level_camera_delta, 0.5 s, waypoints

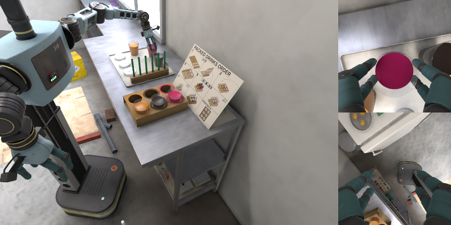R -327 509 286, 0 100 0, -100 0 5, 84, tips 18 -50 132, 19 50 131, -19 50 131, -19 -50 131. L -118 699 1416, 23 97 6, 27 0 -96, 64, tips 19 40 131, 19 -41 131, -19 -41 131, -19 39 131. Base. Camera 1698, 1 70 71, 100 -1 0

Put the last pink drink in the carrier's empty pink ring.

R499500499500500500500i500500500m500500500r500500500 L510379458500507500485t500495500i500512499m500511499r500488499 B500500500
